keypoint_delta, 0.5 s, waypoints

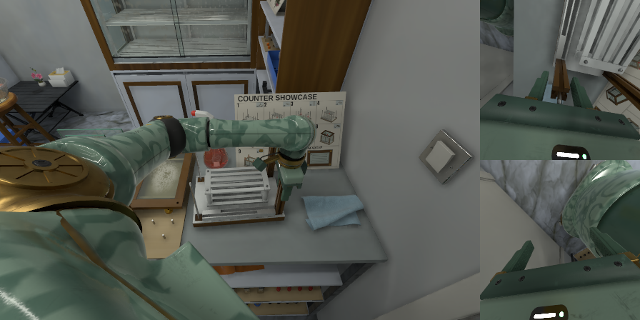R 158 876 -284, 1 100 1, -91 1 42, 110. L 126 511 390, -1 100 0, -8 0 100, 44. Base. Camera 1517, 0 71 71, 100 0 0

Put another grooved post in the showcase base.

R500500500 L501449499499500501499500501 B500500500
